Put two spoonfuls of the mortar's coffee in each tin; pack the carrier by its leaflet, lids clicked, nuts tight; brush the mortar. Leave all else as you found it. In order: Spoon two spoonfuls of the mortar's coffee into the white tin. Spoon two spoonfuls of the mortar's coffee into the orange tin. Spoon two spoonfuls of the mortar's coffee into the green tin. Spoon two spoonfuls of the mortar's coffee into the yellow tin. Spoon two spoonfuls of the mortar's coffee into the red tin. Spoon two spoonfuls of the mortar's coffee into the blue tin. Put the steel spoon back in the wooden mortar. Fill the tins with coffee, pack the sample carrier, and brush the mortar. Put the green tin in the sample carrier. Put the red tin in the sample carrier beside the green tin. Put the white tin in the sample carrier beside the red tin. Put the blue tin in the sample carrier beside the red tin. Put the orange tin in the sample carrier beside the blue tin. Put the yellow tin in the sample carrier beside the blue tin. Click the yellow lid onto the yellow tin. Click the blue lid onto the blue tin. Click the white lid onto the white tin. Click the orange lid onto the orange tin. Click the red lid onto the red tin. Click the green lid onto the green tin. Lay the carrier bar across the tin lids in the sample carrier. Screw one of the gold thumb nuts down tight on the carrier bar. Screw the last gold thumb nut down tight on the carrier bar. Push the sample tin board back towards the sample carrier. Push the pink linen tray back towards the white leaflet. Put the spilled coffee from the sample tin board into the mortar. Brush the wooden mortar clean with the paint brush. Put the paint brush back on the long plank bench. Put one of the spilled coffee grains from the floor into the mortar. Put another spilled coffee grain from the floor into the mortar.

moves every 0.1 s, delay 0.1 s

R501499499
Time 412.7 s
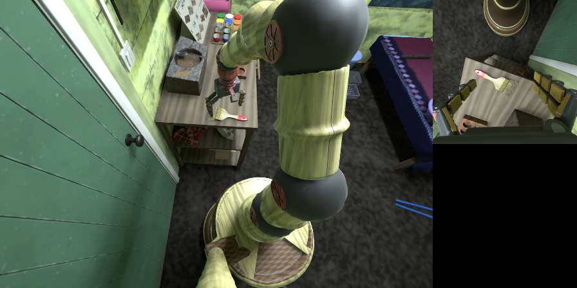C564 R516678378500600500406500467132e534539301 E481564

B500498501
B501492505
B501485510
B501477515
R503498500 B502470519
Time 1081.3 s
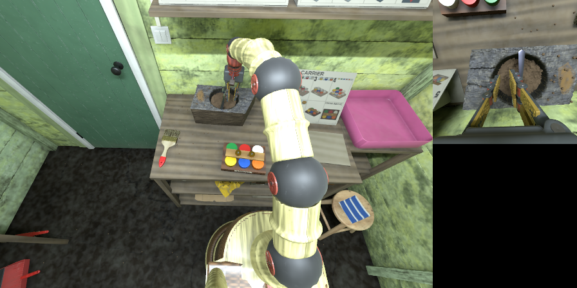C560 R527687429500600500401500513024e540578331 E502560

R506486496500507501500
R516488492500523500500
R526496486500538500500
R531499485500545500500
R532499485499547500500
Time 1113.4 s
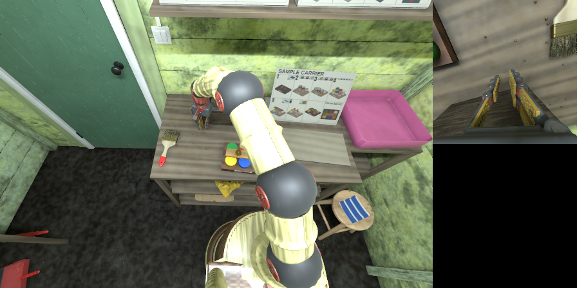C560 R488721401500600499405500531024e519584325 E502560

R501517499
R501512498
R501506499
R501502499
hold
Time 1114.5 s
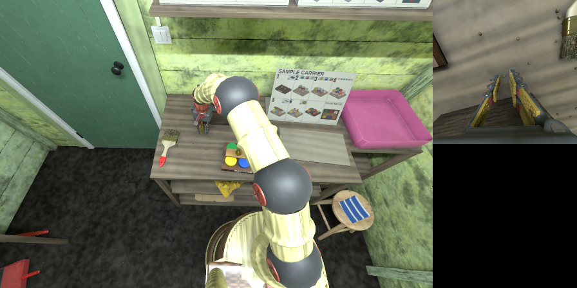C560 R488727401500600500405500531024e518587327 E502560

R501502499
hold
hold
R501500499500500500483
hold
hold
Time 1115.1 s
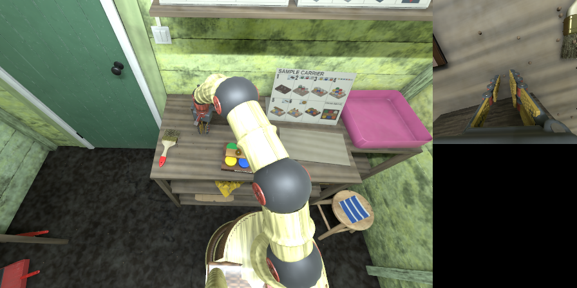C560 R488727401500600500405500531024e518588328 E502560

hold
hold
hold
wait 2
R500499499
hold
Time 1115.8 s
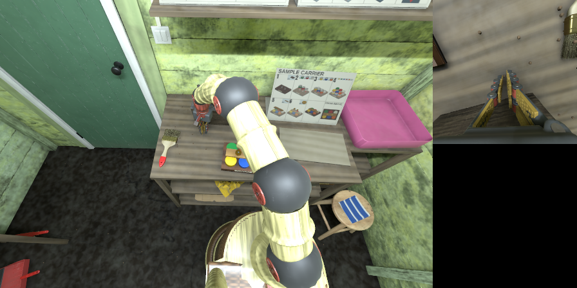C560 R488728401500600500405500531003e518588328 E502560

R501493499
R501485499
R501470500
R502454500
R503442501
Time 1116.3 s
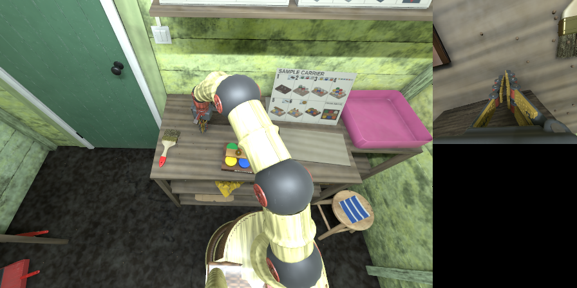C560 R489719401500600500405500531003e520581324 E502560

R503437502500500500500
R506440507
R510448515
R516461525
R522475535
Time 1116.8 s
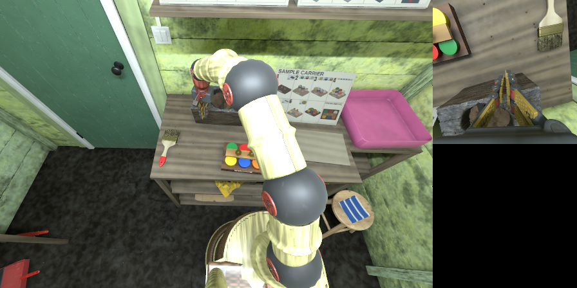C560 R491692406500600501405499531003e523570319 E502560

R527486545
R531494552
R528500545
R519506528
R509506512
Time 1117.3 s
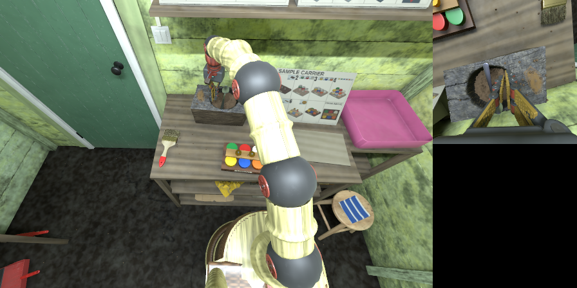C560 R505686430499600499405500532003e530583332 E502560

R503502502
hold
hold
hold
hold
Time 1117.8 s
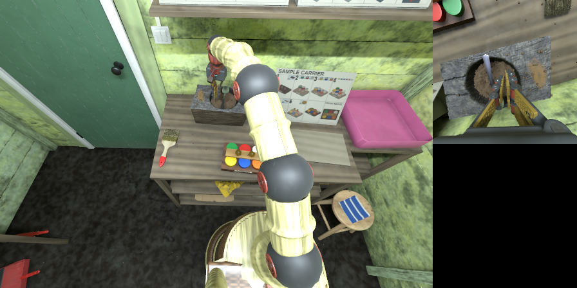C560 R507687432500600500405500531003e530584334 E502560

hold
R501498499
hold
hold
R501498499500500500520
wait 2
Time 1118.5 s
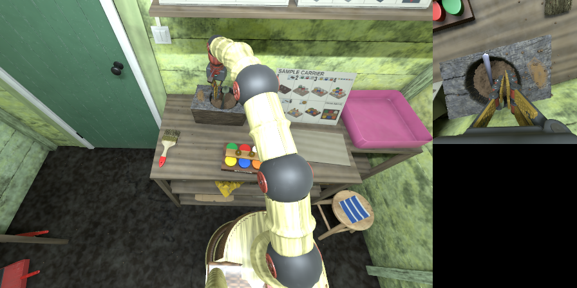C560 R507687432500600500405500531004e530584334 E502560

hold
hold
hold
hold
hold
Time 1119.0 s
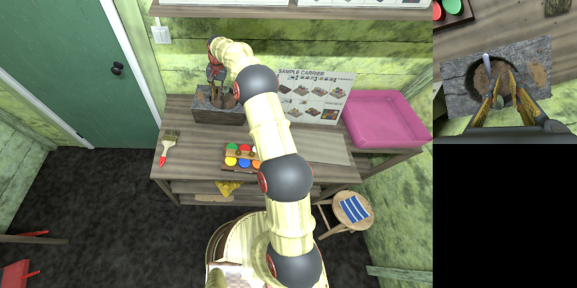C560 R507687432500600500405500531024e530584334 E502560

hold
hold
R501498498
hold
R501498498
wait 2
R501491497
R501485492
R500482473
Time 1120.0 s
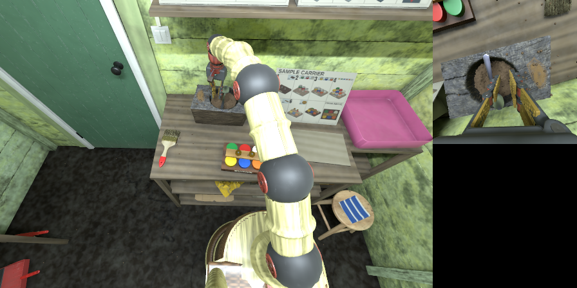C560 R507685430500600500405500531023e530582332 E502560

R499486454
R496497447
R494511450
R491527456
R489536460
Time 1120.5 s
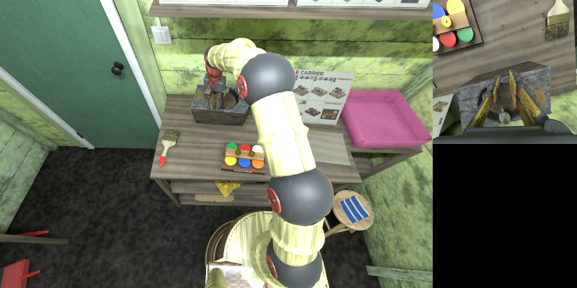C560 R503688407500600501405500531023e529566318 E502560

R488540460
R488539458
R489538458
R488539458
R488539459
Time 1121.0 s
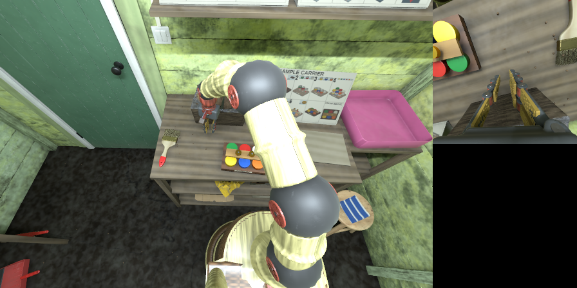C560 R496710385500600500405500531023e524568314 E502560

R489538462
R494529476
R499520490
R500514498
R501512499
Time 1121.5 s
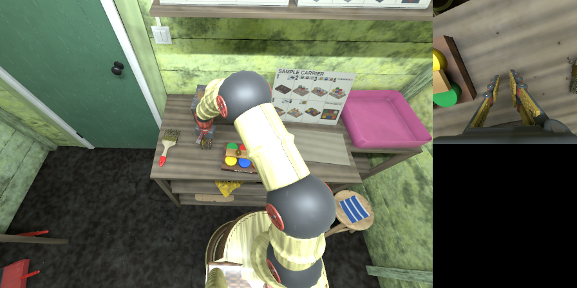C560 R492726374500600500405500531023e519574315 E502560

R501506499
hold
hold
R501499498
R501497498
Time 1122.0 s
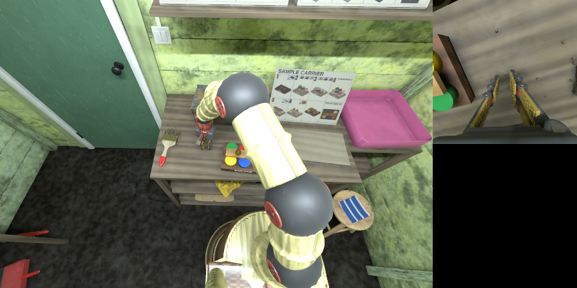C560 R492727374500600500405500531023e519575315 E502560

R500496498
R500497497
R501499498
R501502499
hold
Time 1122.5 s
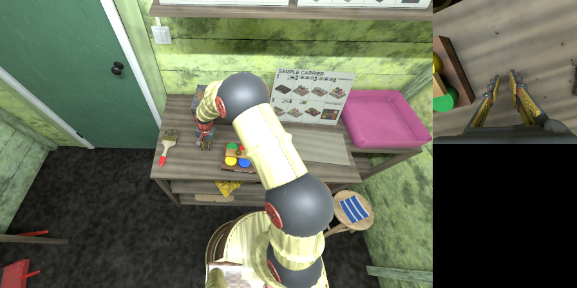C560 R492727374500600500405500531023e519575315 E502560

hold
R501501499500500500490
R501501499500500500490
R501501499500500501490
hold
hold
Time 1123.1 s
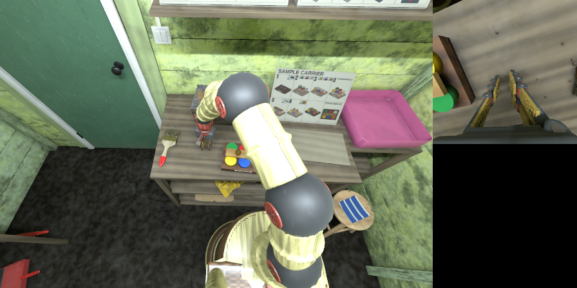C560 R492728374500600500405500531017e519575316 E502560

R500501499501500500489
hold
hold
hold
hold
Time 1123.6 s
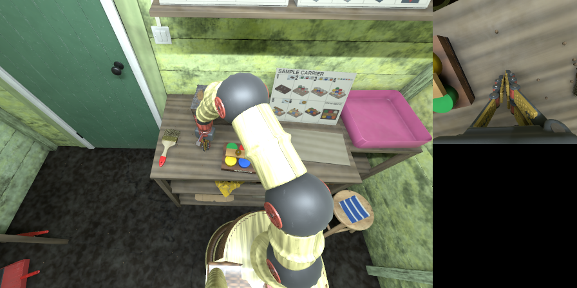C560 R492728374500600500405500531002e519575315 E502560

R501495499
R501488499
R502477506
R505467517
R508462529
R510460537
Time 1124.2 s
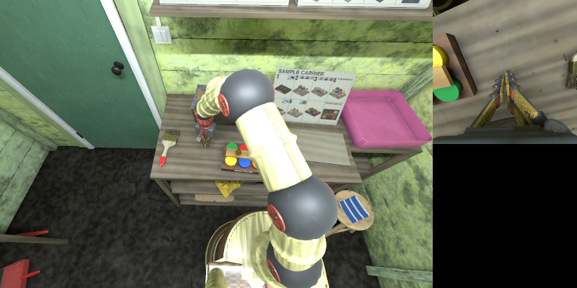C560 R494718379500600501405499531002e522569314 E502560

R511459542
R511459543
R511459542
R511459542500500500500
R511461542
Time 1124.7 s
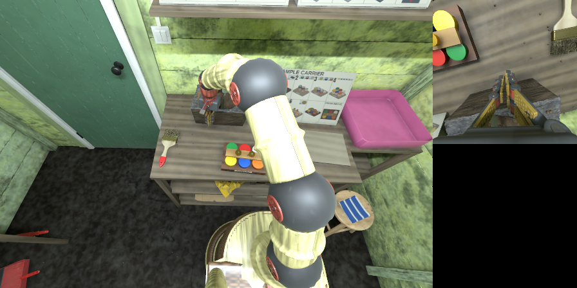C560 R499698399500600500405500531002e527568317 E502560

R512464543
R512475546
R513490550
R511505543
R507512526
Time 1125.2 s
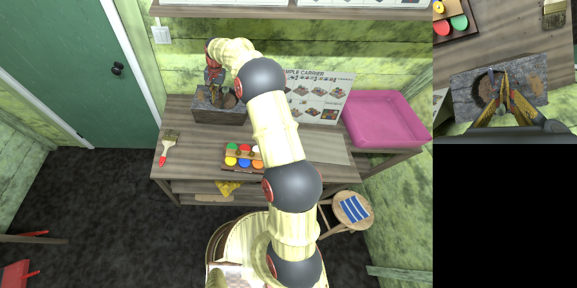C560 R505684427500600499405500532002e530581332 E502560

R504509510
hold
R501498498
hold
hold
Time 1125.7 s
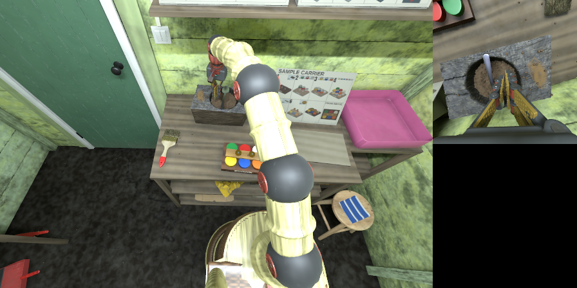C560 R507687432500600500405500532002e530584334 E502560

hold
hold
hold
R500498498
hold
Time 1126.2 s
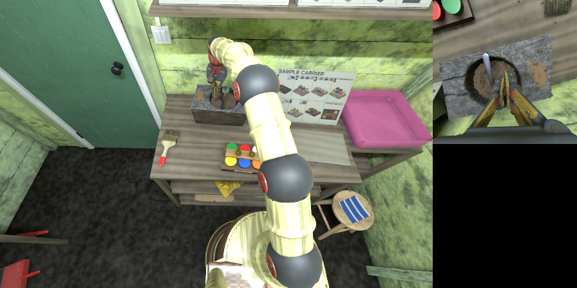C560 R507687432500600500405500532002e530584334 E502560

R501499499
hold
hold
R501498499500500500522
hold
hold
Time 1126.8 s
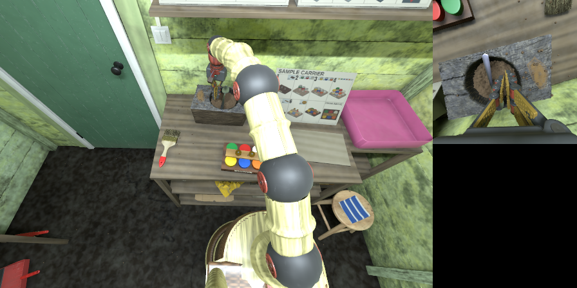C560 R507688432500600500405500532002e530584334 E502560

R501498498
hold
hold
hold
hold
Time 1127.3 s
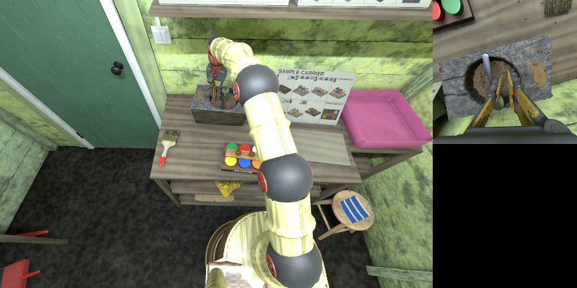C560 R506688432500600500405500532022e530584334 E502560

hold
hold
hold
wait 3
R501497498
hold
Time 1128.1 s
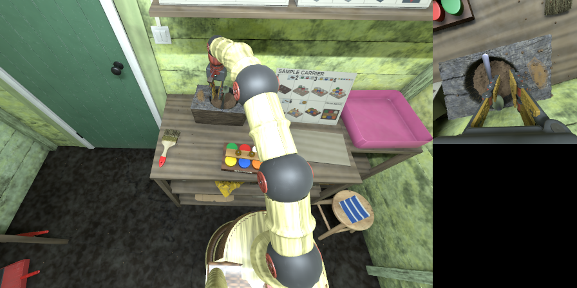C560 R507688432500600500405500532024e530584334 E502560

hold
hold
R501491497
R500485491
R495483470
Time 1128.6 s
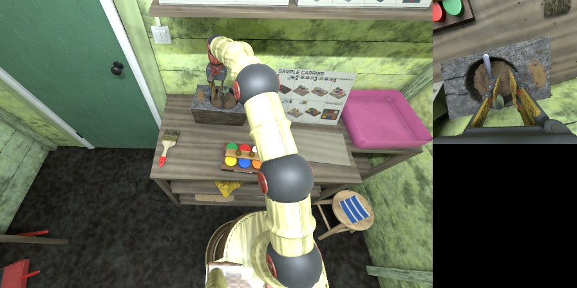C560 R506685430500600500405500532024e530582332 E502560

R491489449
R489497441
R489506442
R489519446
R490528449
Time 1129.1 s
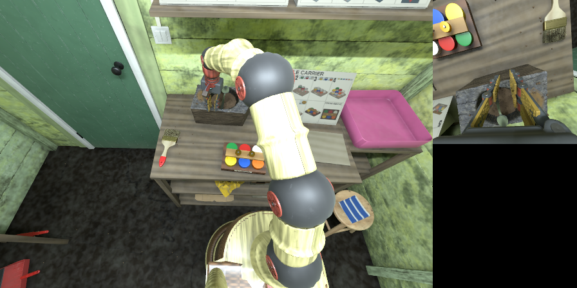C560 R500687403500600501405500531024e528564315 E502560

R491531449
R490530448
R490530447
R490531447
R491531448
